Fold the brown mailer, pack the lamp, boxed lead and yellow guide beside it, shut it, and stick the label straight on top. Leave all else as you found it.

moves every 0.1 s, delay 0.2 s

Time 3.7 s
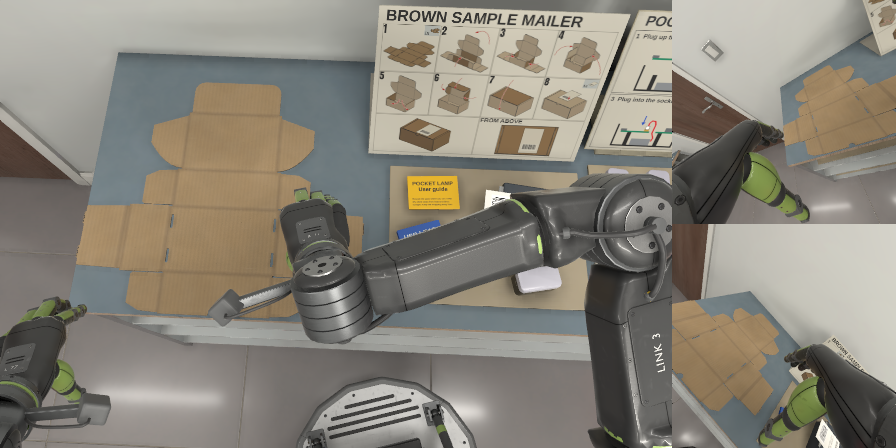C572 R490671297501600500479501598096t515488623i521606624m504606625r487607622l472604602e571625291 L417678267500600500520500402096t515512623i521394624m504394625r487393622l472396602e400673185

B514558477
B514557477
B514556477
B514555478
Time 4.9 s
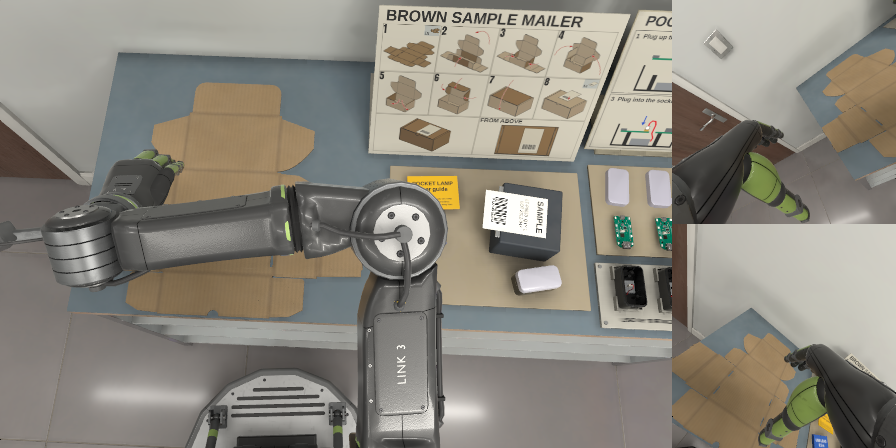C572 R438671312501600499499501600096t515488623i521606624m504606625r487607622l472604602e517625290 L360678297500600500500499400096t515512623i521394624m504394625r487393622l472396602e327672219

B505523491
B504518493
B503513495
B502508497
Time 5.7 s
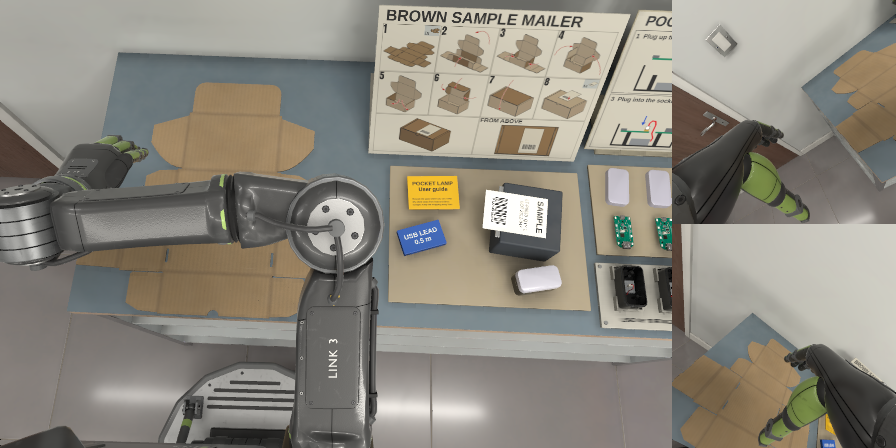C572 R426671317501600499503501600096t515488623i521606624m504606625r487607622l472604602e504625292 L348678305500600499496499400096t515512623i521394624m504394625r487393622l472396602e311672229

L501501500500501500500
L503504501499504500500
L506507501498506500500e501505503
L509509501498508500500e502507505
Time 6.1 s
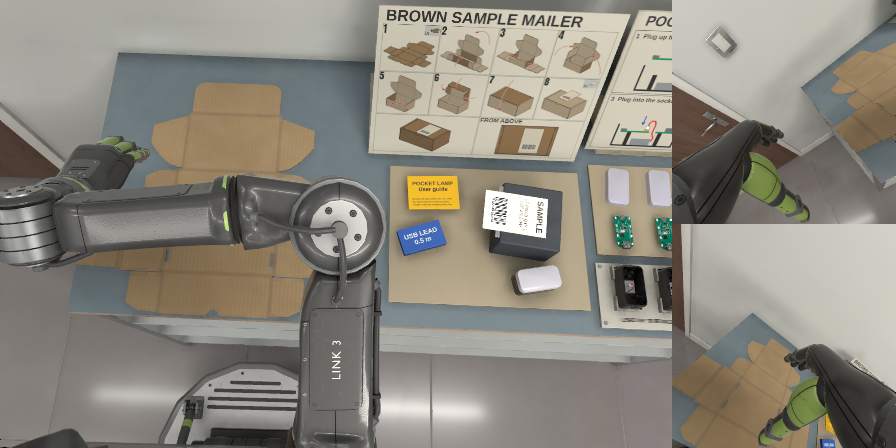C572 R426671316500600499503501600096t515488623i521606624m504606625r487607622l472604602e503625292 L348679305500600500495500400096t515512623i521394624m504394625r487393622l472396602e312673229

L512511502498510500500e501507503
L515514502498512499500e501507502
L517516503498514499500e502509505
L519518503498516499500e503510508
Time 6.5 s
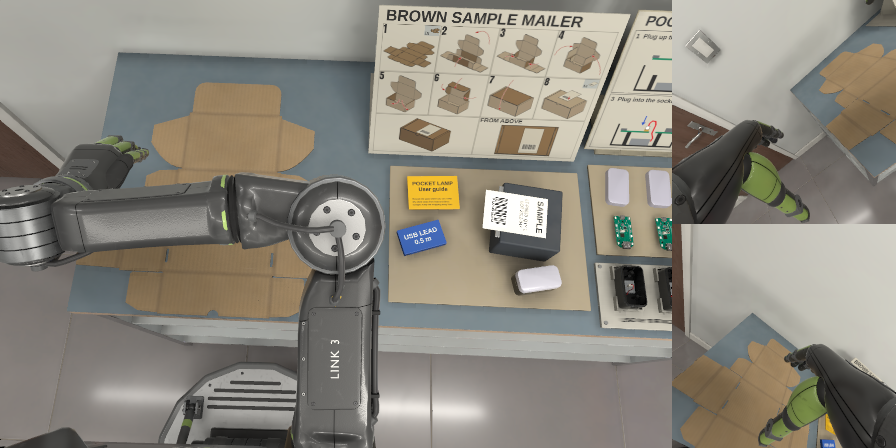C572 R426671317500600499503501600096t515488623i521606624m504606625r487607622l472604602e503625292 L352683306500600496483496402096t515512623i521394624m504394625r487393622l472396602e312674231

L521519503499518499500e503510507
L524521502499519498500e503509507
L527521502499520498500e504510511
L529521502500521498500e505512513
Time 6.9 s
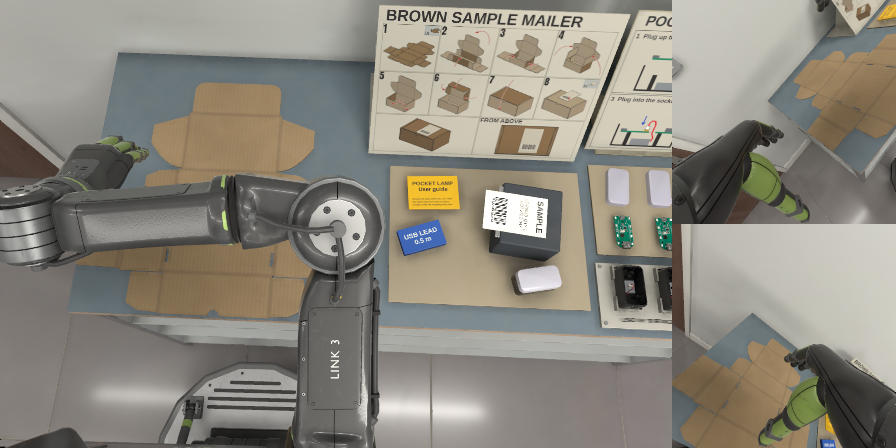C572 R426671317500600499503501600096t515488623i521606624m504606625r487607622l472604602e503625292 L359692307500600493460494409096t515512623i521394624m504394625r487393622l472396602e313677234

L530521501501522497500e505510512
L531521500501522496500e504507511
L532521498502522496500e504505511
L532520497502521496500e505505513
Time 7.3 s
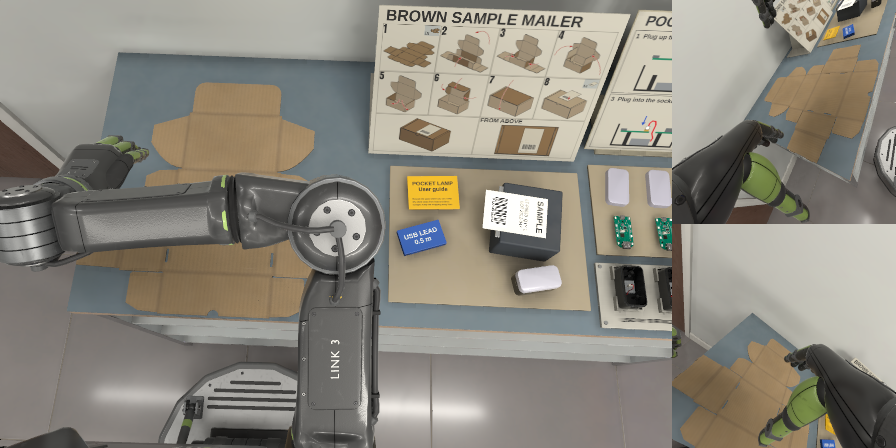C572 R426671317500600499503501600096t515488623i521606624m504606625r487607622l472604602e503625292 L372702308501600492432495427096t515512623i521394624m504394625r487393622l472396602e315681239

L531519496503521496500e506505514
L531518496503520496500e504503513
L529517495503518497500e504501513
L527516493503517497500e504501512
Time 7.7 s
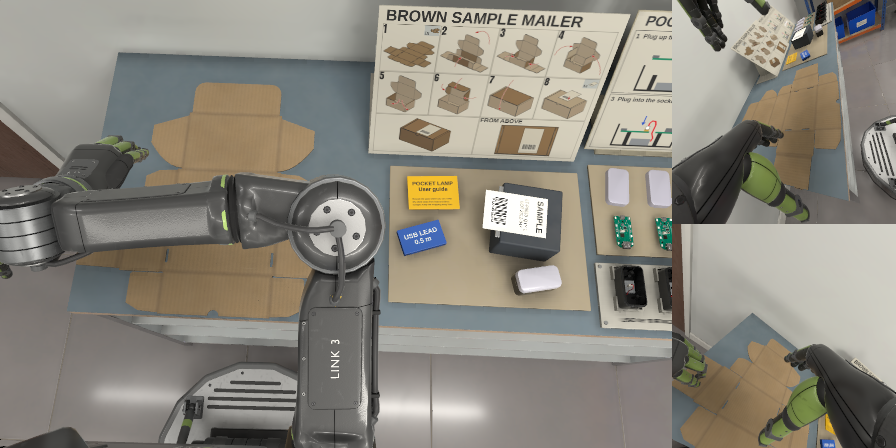C572 R426671317500600499503501600096t515488623i521606624m504606625r487607622l472604602e503625292 L385711307504600494411501454096t515512623i521394624m504394625r487393622l472396602e317684245

L524515493503516496500e504500511
L522514493503515496500e504499511
L519512493503513497500e504499511
L517511493503511498500e503499509
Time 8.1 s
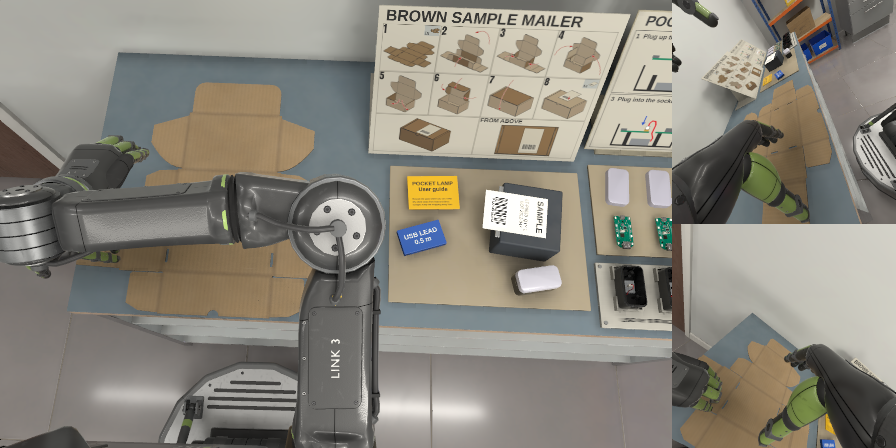C572 R426671317500600499503501600096t515488623i521606624m504606625r487607622l472604602e503625292 L397719305508600496402507479096t515512623i521394624m504394625r487393622l472396602e319684251

L514509494503510498500e503498508
L511507494502508499500e502497507
L509506495501506499500e502499506
L507504496501505499500e502500504
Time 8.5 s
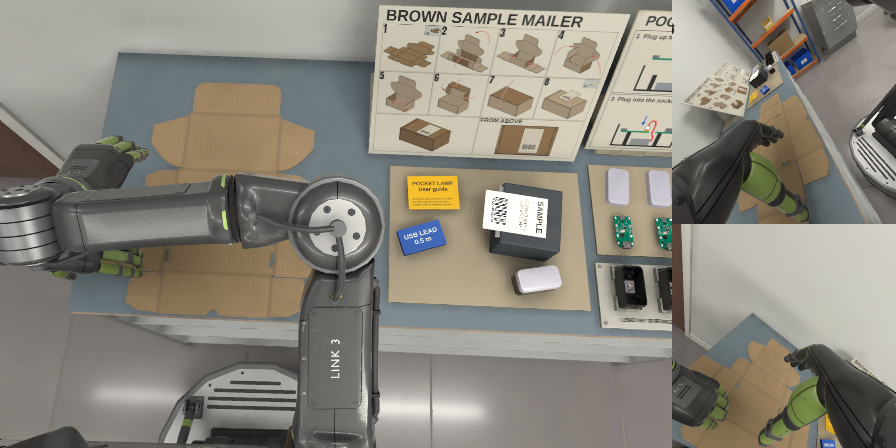C572 R426671317500600499503501600096t515488623i521606624m504606625r487607622l472604602e503625292 L405724302511599499401511498096t515512623i521394624m504394625r487393622l472396602e321684255

L504502497501503499500e501499502
hold
L501499499
L501499499
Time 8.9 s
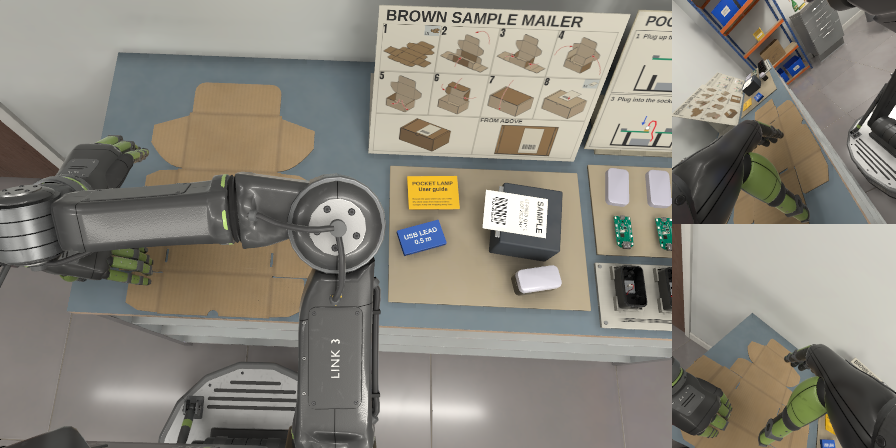C572 R426671317500600499503501600096t515488623i521606624m504606625r487607622l472604602e503625292 L407727301512599499401512505096t515512623i521394624m504394625r487393622l472396602e321683257

hold
L501499499
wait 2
L501498498
hold
L501498499
hold
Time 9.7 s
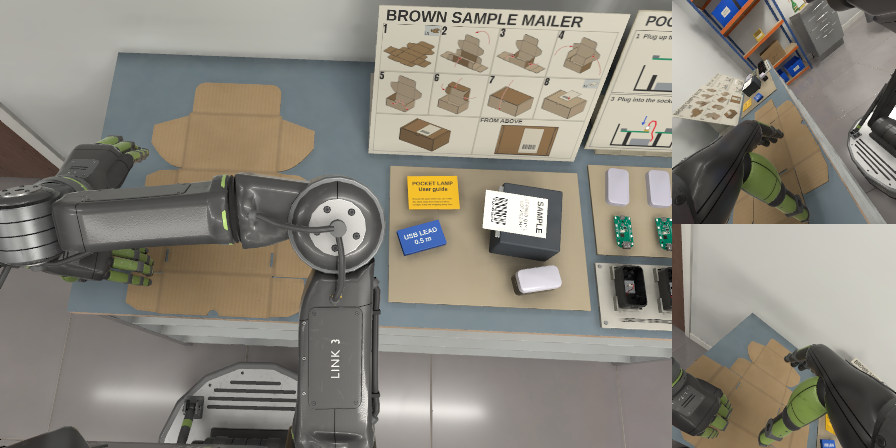C572 R426671317500600499503501600096t515488623i521606624m504606625r487607622l472604602e503625292 L407727301512599499401512505096t515512623i521394624m504394625r487393622l472396602e321683257

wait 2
R500500498499500501500
R499502495497499502500
R497505492494499504500
R495507488491499506500e504505502
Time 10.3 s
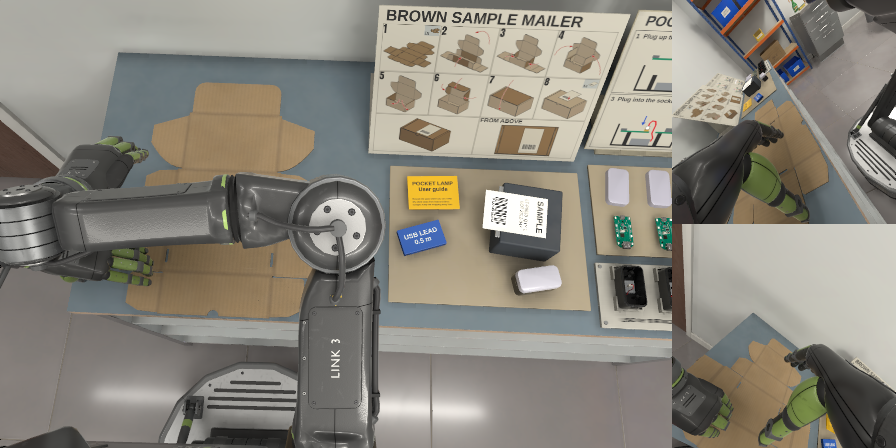C572 R426671316500600498503502600096t515488623i521606624m504606625r487607622l472604602e503625292 L407727301512599499401512505096t515512623i521394624m504394625r487393622l472396602e321683257

R493509485488498509500e506506502
R491509481486498511500e508511504
R489508477483498513500e509514505
R488506473479498515500e510516505
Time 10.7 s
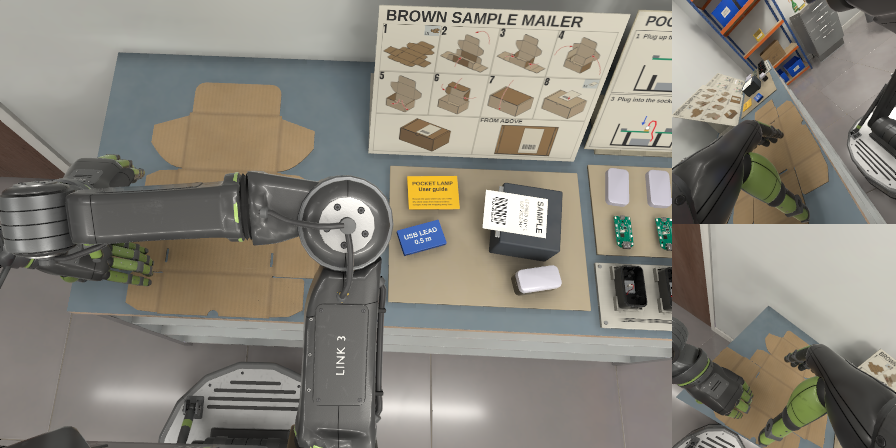C572 R422675310489598483500518598096t515488623i521606624m504606625r487607622l472604602e505628293 L407727301512599499401512505096t515512623i521394624m504394625r487393622l472396602e321683257

R486502469477499517500e512518505
R485497467474500519500e514519504
R485490467471501521500e515522504
R486482468469503523500e515527504
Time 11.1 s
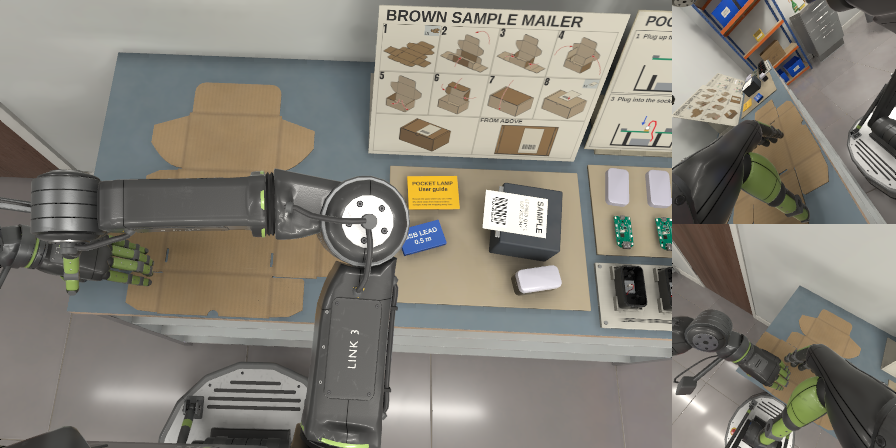C572 R415677297468582452490547588096t515488623i521606624m504606625r487607622l472604602e510635295 L407727301512599499401512505096t515512623i521394624m504394625r487393622l472396602e321683257

R487473471467505524500e518526502
R490465477464507525500e517529501
R494457486462509525500e520529499
R499452497460511525500e520529497
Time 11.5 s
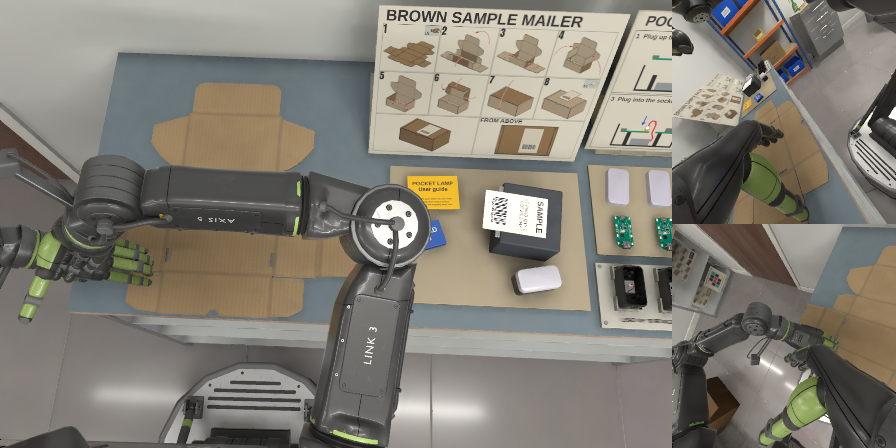C572 R408666283443535426472577558096t515488623i521606624m504606625r487607622l472604602e517645296 L407727301512599499401512505096t515512623i521394624m504394625r487393622l472396602e321683257

R505449509457512525500e519533496
R512450523455514524500e521535493
R519454537454516523500e520534491
R526463550452517521500e520532489
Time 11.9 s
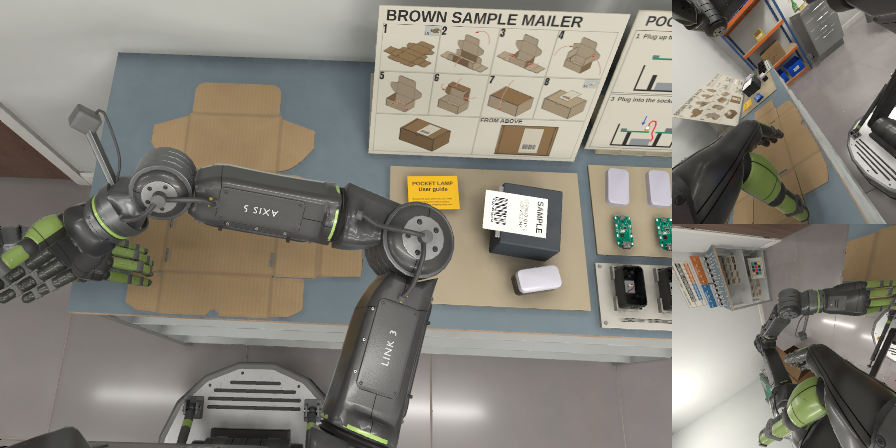C572 R407642284430465438447584512096t515488623i521606624m504606625r487607622l472604602e525658295 L407726301512599499401512505096t515512623i521394624m504394625r487393622l472396602e321683257

R533476560450518519500e521533486
R539490566450518517500e520532484 L501498499
R544507569450518515500e520531482
R547525568448518513500e520529480
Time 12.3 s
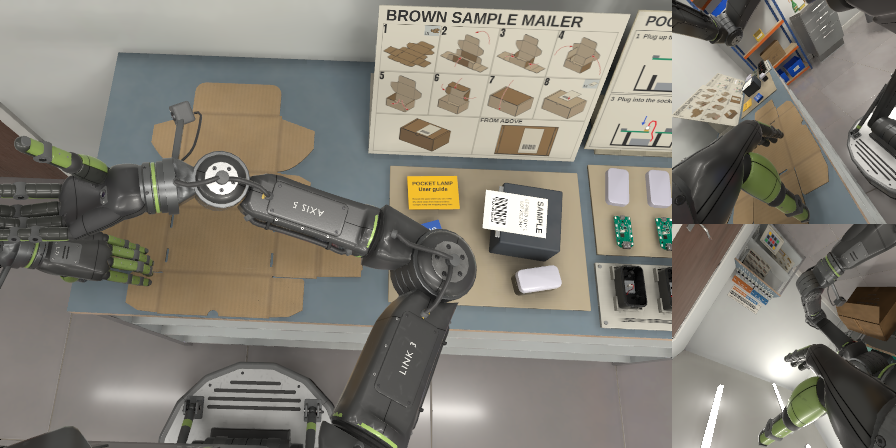C572 R419626310439421502423559475096t515488623i521606624m504606625r487607622l472604602e535671290 L407726301512599499401512505096t515512623i521394624m504394625r487393622l472396602e321683257

R547541562448517511500
R547555552449515509500
R547566540450514507500e518521476
R545573526451513505500e517519475
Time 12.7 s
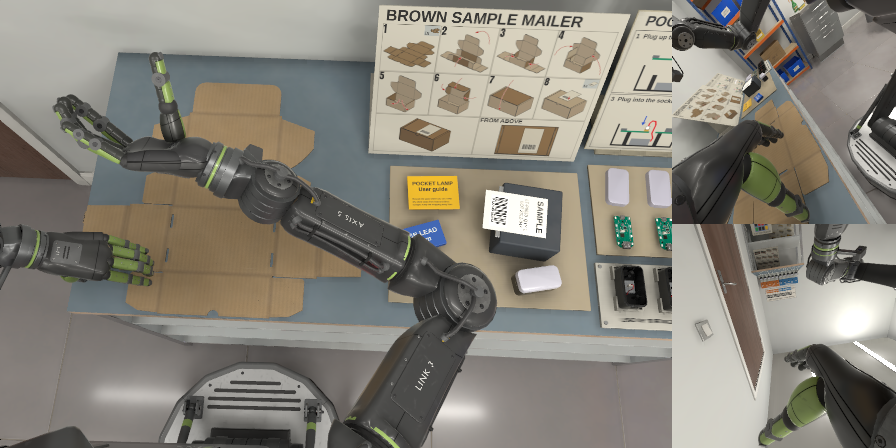C572 R440641342462443573408519467096t515488623i521606624m504606625r487607622l472604602e544683281 L408727301512599499401512505096t515512623i521394624m504394625r487393622l472396602e321683257

R541576512452511504500e515517476
R537576498453509503500e515514476
R533572484455507502500e514511477
R530566474457506502500e514508477
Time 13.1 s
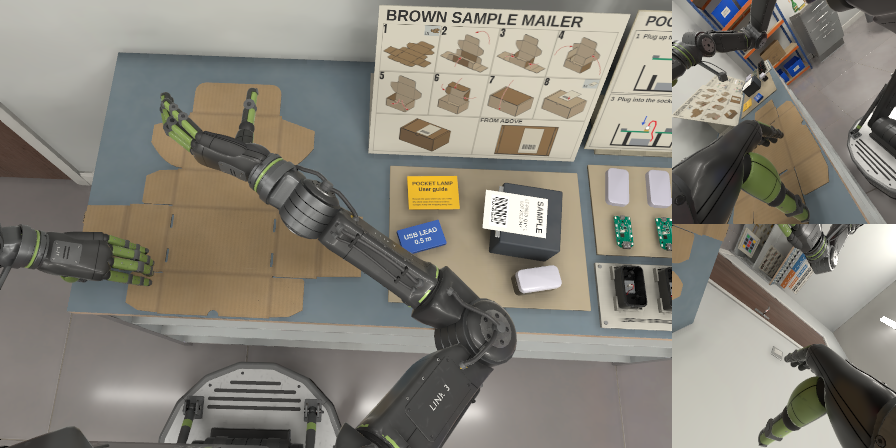C572 R460676353480508598402491481096t515488623i521606624m504606625r487607622l472604602e551691270 L408727301512599499401512505096t515512623i521394624m504394625r487393622l472396602e321683257

R526559465459504501500e513505478
R523550459462503500500e511503480
R520542455465502499500e510502482
R517534454468500499500e509501484
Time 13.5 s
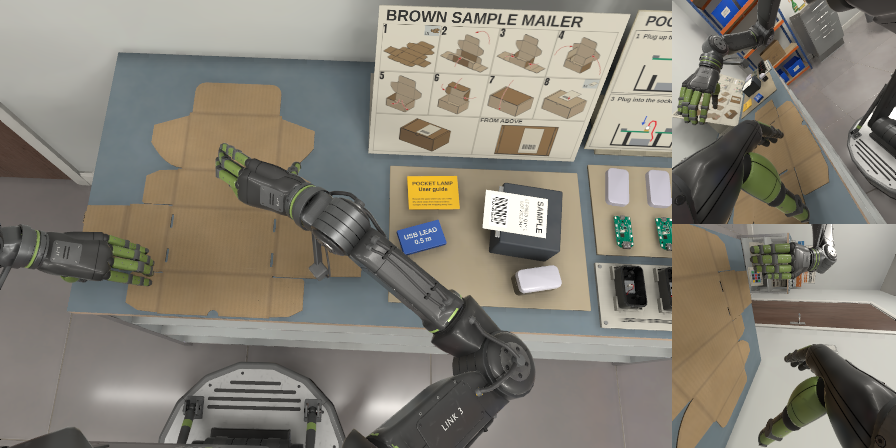C572 R472707339486565574402482497096t515488623i521606624m504606625r487607622l472604602e558695260 L408726301512599499401512505096t515512623i521394624m504394625r487393622l472396602e321683257

R515525455471499499500e509500485
R513518456474498499500e507500487
R512513460478498499500e506499488
R510509465481498499500e505499490
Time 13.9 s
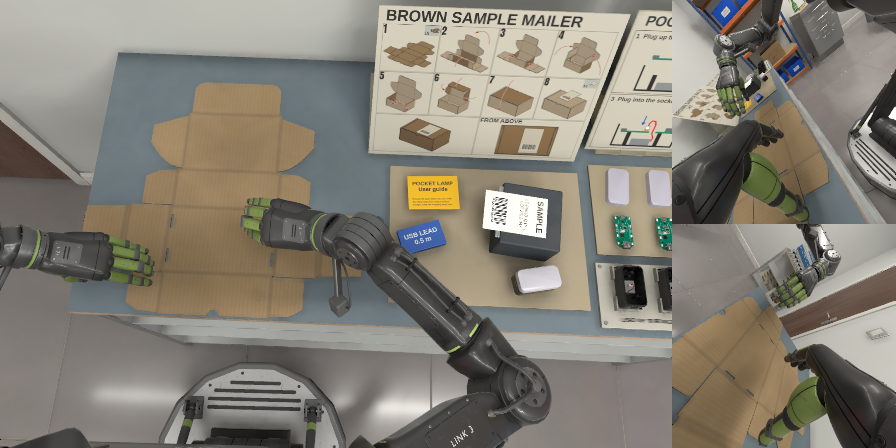C572 R480722318487592536401484505096t515488623i521606624m504606625r487607622l472604602e562695251 L408727301512599499401512505096t515512623i521394624m504394625r487393622l472396602e321683257

R508505470484498499500e504499492
R507502475487498499500e503499494
R505501481490498499500
R503500487493499500500
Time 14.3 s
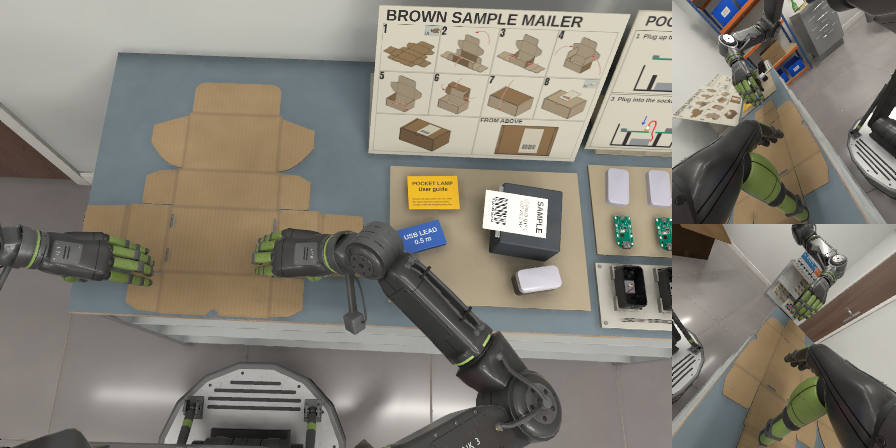C572 R484726302488599510401487506096t515488623i521606624m504606625r487607622l472604602e565695246 L408726301512599499401512505096t515512623i521394624m504394625r487393622l472396602e321683257

R502500493
R501499497499500500500
hold
hold
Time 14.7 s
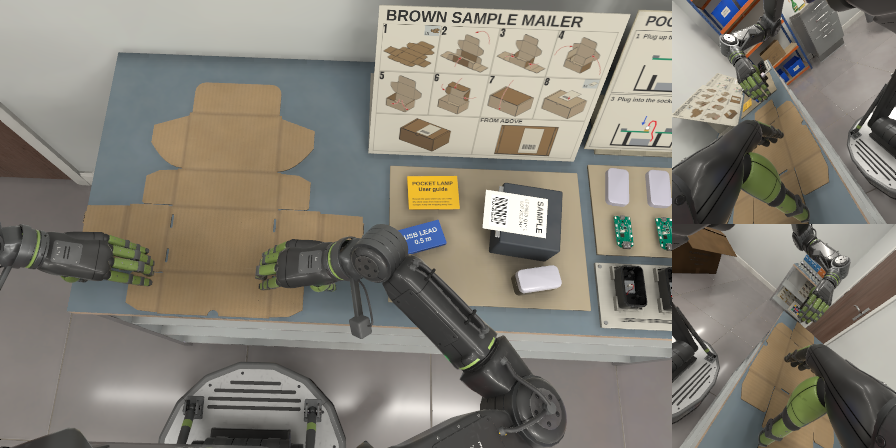C572 R485727297488599501401488506096t515488623i521606624m504606625r487607622l472604602e566694244 L408727301512599499401512505096t515512623i521394624m504394625r487393622l472396602e321683257

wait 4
R499498499
hold
R500499499
hold
hold
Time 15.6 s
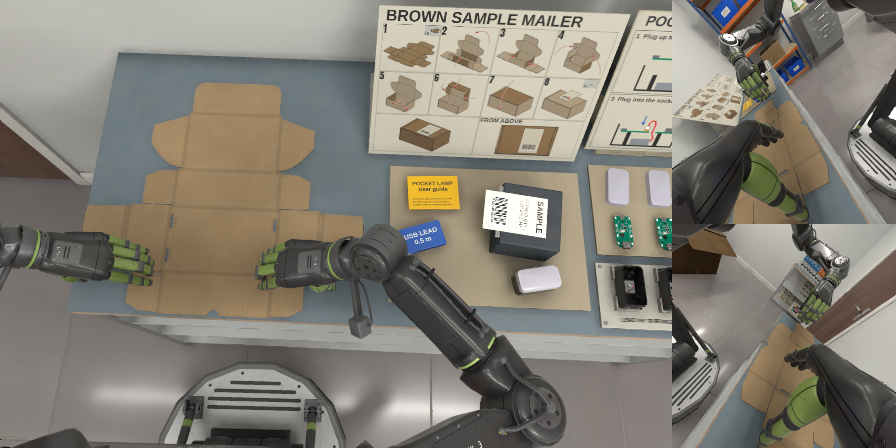C572 R485727297488599501401488505096t515488623i521606624m504606625r487607622l472604602e566694245 L408727301512599499401512505096t515512623i521394624m504394625r487393622l472396602e321683257

Li499500500m500510500r500504501
Li497500500m500534493r500524499l501512505
Li495500500m501554471r501557481l505543504
Li495500500m502548457r502559455l507562480
Lm502525462r502536452l505549456
Lr501510469l502520460
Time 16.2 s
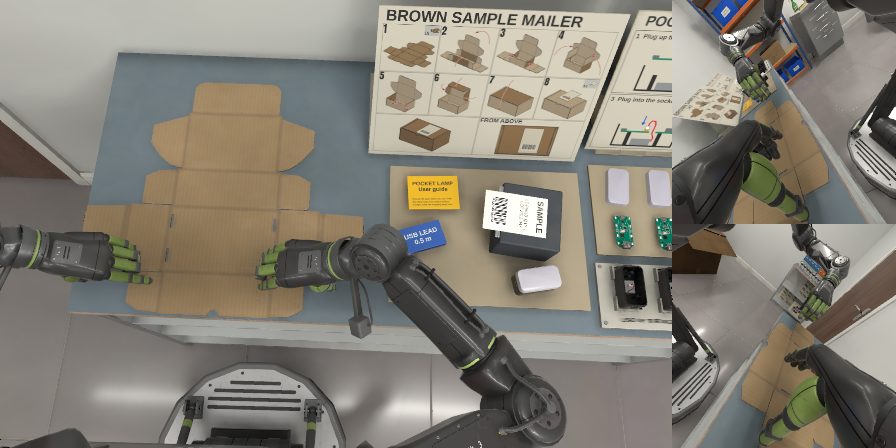C572 R485727297488599501401488506096t515488623i521606624m504606625r487607622l472604602e566694245 L408727301512599499401512505079t515512623i517395624m505442607r488439612l475427609e321683257

Lm500502493l500501479
Lm500501495r501500498l501500494
Lr501500498l501500498
Rm500499500 Lr500500498l501500498
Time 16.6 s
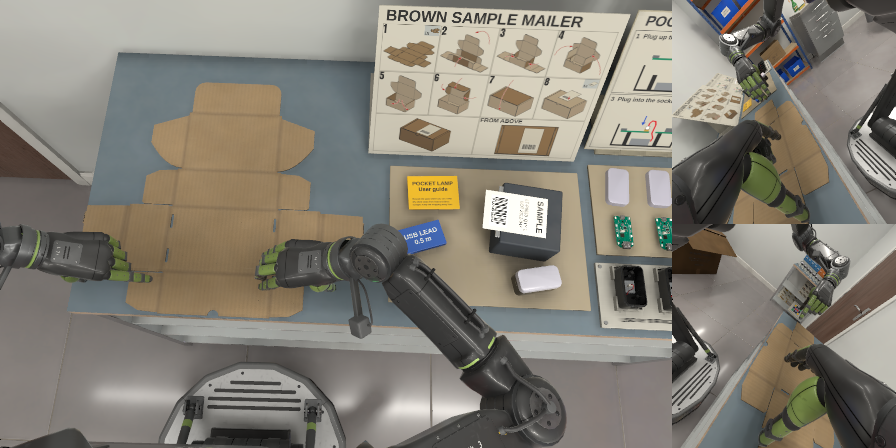C572 R485727297488599501401488506096t515488623i521606624m504606625r487607622l472604602e566694245 L408727301512599499401512505072t515512623i515395624m506456577r490460571l478461564e321683257

Ri498500500m500488501r500494501l500499501 Lr500500498
Ri496500500m500457488r500467498l502482507 Lr500500498l500500498
Ri495500500m501442464r502439474l505451500 Lr500500498
Rm502458455r502446453l507438474 Lr500500498
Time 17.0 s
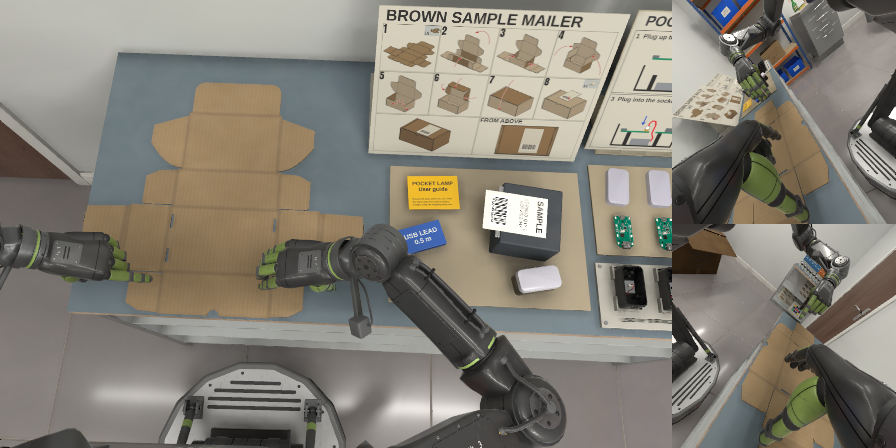C572 R485727297488599501401488506096t515488623i520606624m504598626r487602622l472603603e566694245 L408727301512599499401512505072t515512623i515395624m506457574r490460569l479461561e321683257

Ri498500500m502482467r504471452l505458454 Ll500499499
Rm501496486r502495473l504485462
Rm500498493r500499489l500501482
Rm500499495r500500495l500501494
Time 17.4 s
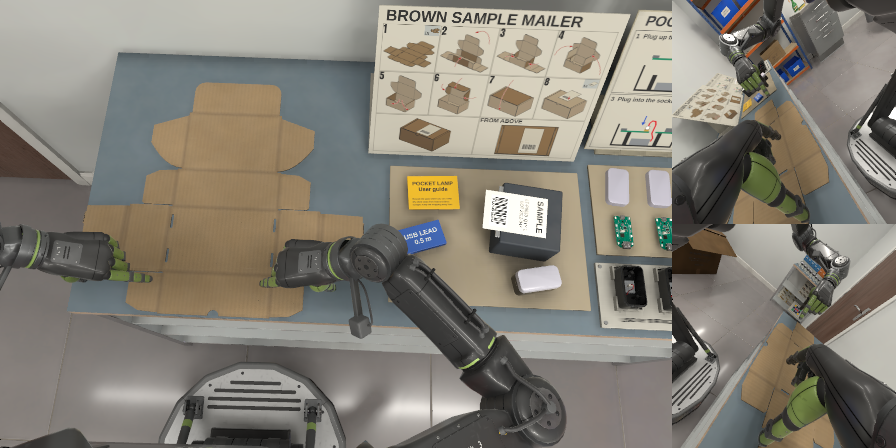C572 R485727297488599501401488506072t515488623i516605624m506545580r490540574l478538571e566694245 L408727301512599499401512505072t515512623i515395624m506457574r490460567l479461560e321683257

Rl500501496
R500503499t500505501i500495501 L500502499t500495502i500510502
R500519499t500512502i500489502 L500519499t500488501i500517498
R500536499t500514501i500487501 L501536499i500516496
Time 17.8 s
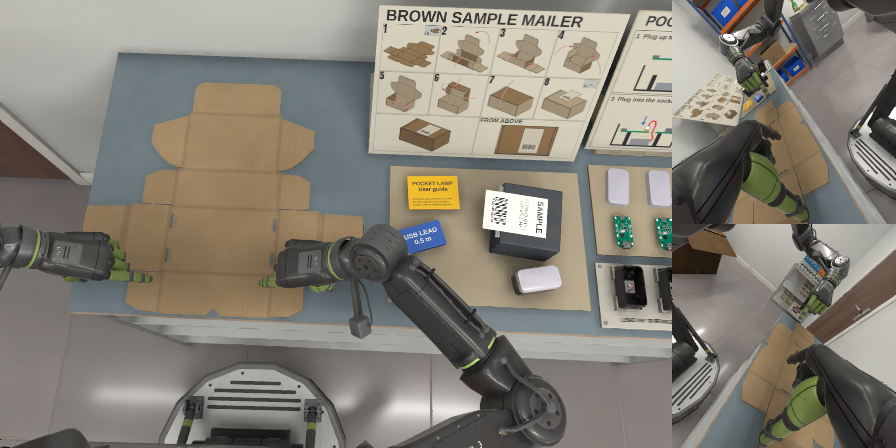C572 R485727297488599501401488506071t515488623i515605624m506543574r490540566l478539560e566694245 L408727301512599499401512505071t515512623i515395624m506457574r490460566l479461560e321683257

R500538499t500511498i500487494 L501538499t500489499i500513488
R499532498t500510492i500489489 L501532499t500490494i501511485
R499529498t500512484i500488483 L501529499t500488487i500504493
R499527499t501510485i500496493 L502526499t501489484i501502494
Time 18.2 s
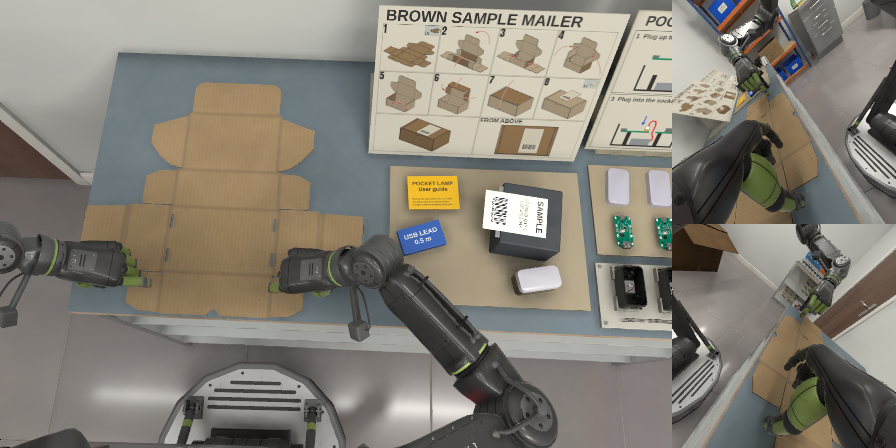C572 R485741297488599500401488506046t515504623i515587622m506543574r490540566l478539559e564698242 L408741301512599499401513505045t515497624i515418616m506457574r490460566l479461560e323688256

R499516499t500504491i500497493 L501516499t501492495i501503497
Rt499502499i500499500 Lt500491503i502512494m500500498r500500498l500500498
Rt500506500i501493498m500500498r500500498l501500499 Lt500500498i500500499m500499500r500499500l500501500
Rt500503499i500497499m500500499r500500499l501500500 Lt499497496i500502500m500500499r500499499l501500500
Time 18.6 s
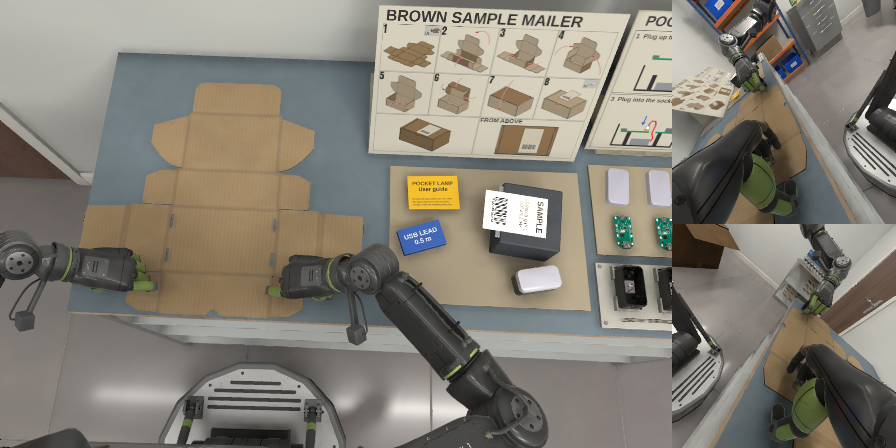C572 R485750297488599501401487506031t516515608i516579609m506543574r490540566l478539559e562702241 L409750301513599499401513505029t516484611i516424607m506457574r490460566l479461560e325692256

Rt501507498i501494498m500500498r500501498l500500498 Lt500503495i499494502m500500501r500500501l500500501
Rt500497499i500503499m500500501r500500501l500500501 Lt499502497
hold
L499499500t500501499
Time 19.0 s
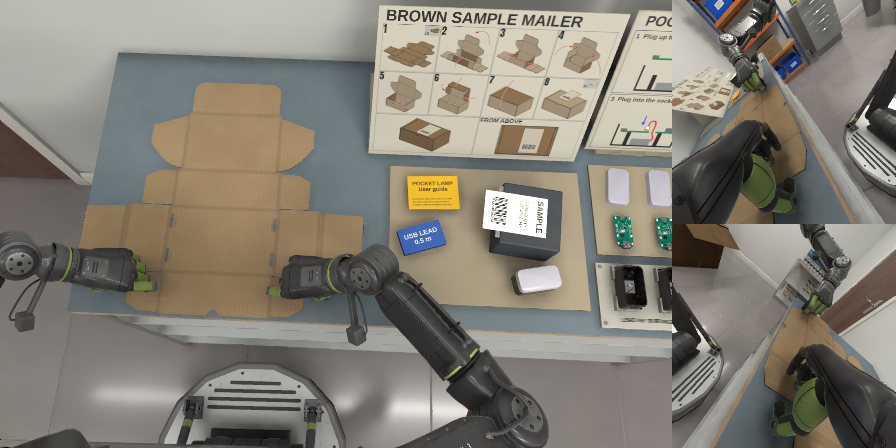C572 R485750296488599501401488506023t516521607i516573608m506543573r490540564l479539558e562702241 L409750301512599499401512505027t516482608i516425607m506457574r490460566l479461559e325692256

hold
hold
hold
R496503500 L497503499500500501500
R493507500 L495507499
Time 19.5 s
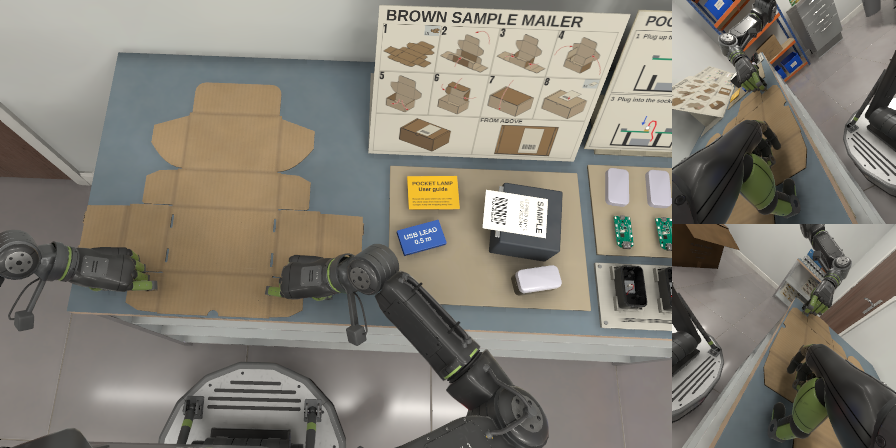C572 R485750296488599501401488506029t516516607i516577608m506543574r490540566l479539560e562702241 L408750301512599499401513505029t516484607i516423608m506457574r490460566l478461560e325692256

R494507500 L497508499
R497506500 L500506499
R499505499 L501504499
L501504499500501500500
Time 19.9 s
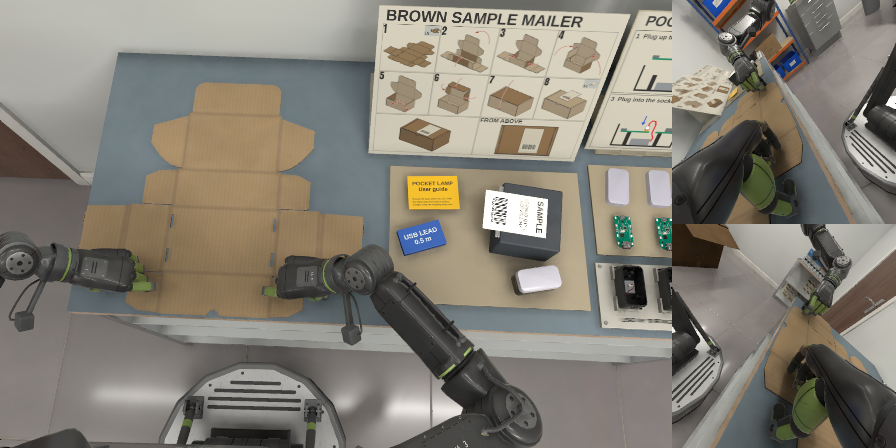C572 R483752297488599501401488506030t516516607i516577608m506543574r490540566l479539560e561704241 L407753301512599499401512505029t516484607i516423608m506457574r490460566l478461560e325693255

hold
hold
R497504499 L504503499
R494504499 L506503499
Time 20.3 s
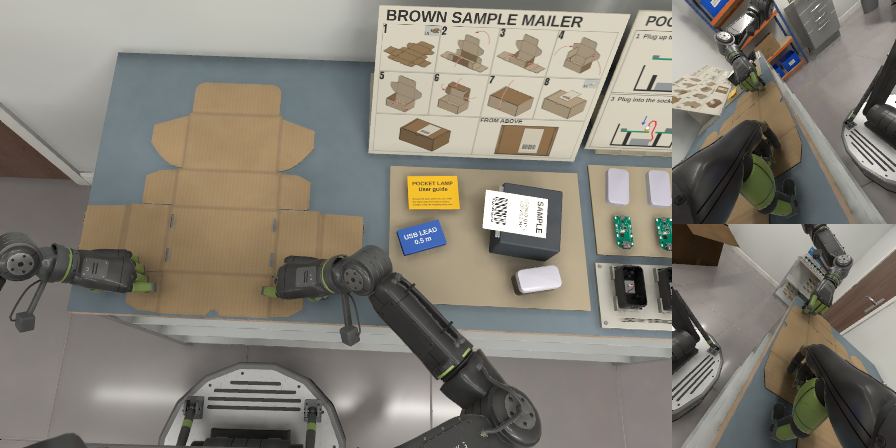C572 R483752297488599501401488506029t516516607i516577608m506543574r490540566l479539560e561704242 L407753301511599500401511506029t516484607i516423608m506457574r490460566l478461560e325693256

R493503500 L507503499
R493503500t500501500 L506502499
R494502499t500501499 L506502499
R494502499 L506502499
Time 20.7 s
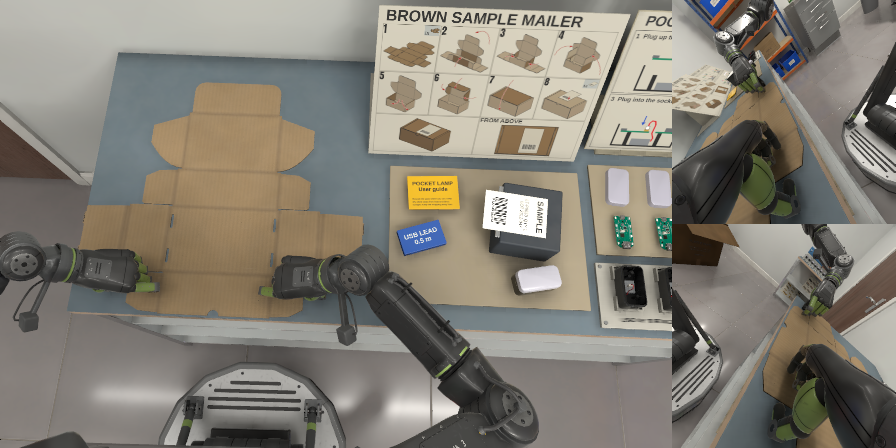C572 R481752297489599501401489506030t516516607i516577608m506543574r490540566l479539560e560705242 L409753301511599500401511506030t516484607i516423608m506457574r490460566l478461560e326694256

L505502498
hold
Rt500499500
L502502499
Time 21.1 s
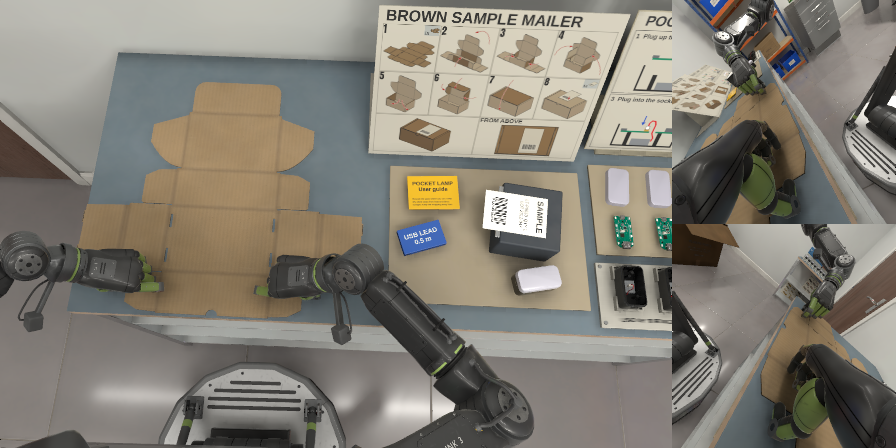C572 R479752297488599501401488506029t516517607i516577608m506543574r490540566l479539560e559706243 L410753301511599500401511506030t516484607i516423608m506457574r490460566l478461560e326694257

Lt500499499
R498499499500499504500 L503503498500500503500
R498495499500500508500 L504504498500500506500
R499492499500500511500 L504503498500500504500
R499489499501500512500
R498489499501500512500t500502499
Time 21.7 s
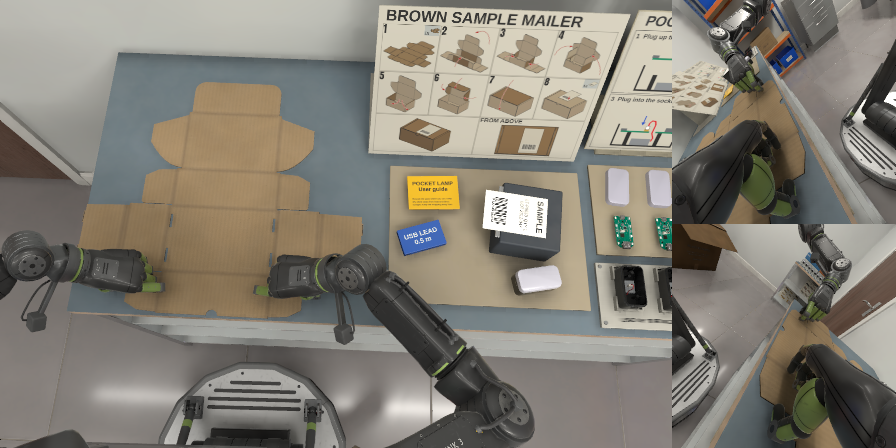C572 R479752297483599501402483506031t516515607i516577608m506543574r490540566l479539560e559706242 L410753301506600500400506506030t516484607i516423607m506457574r490460566l478461560e327694258

R497489499501500511500t500503499
R496489499500500508500
R495490499 Lt500498499i500498500
R493492499t500504498 Li500498501
